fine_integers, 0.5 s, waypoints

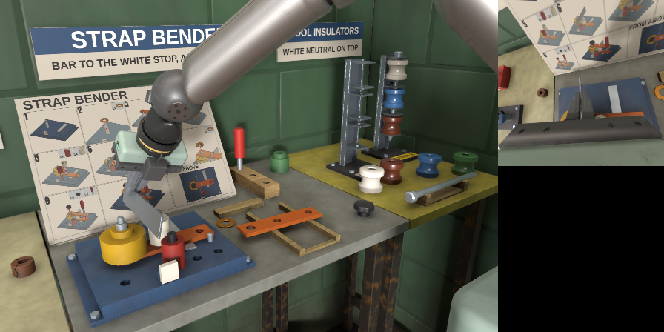R 577 469 133, 57 21 -79, 0 -97 -26, 3. Camera -101 646 404, 80 -50 -33, -54 -84 -2
57734,46885,13301,-27572,1112,-8668,288

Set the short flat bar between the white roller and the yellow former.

57612,47265,13413,-29847,123,-9448,0
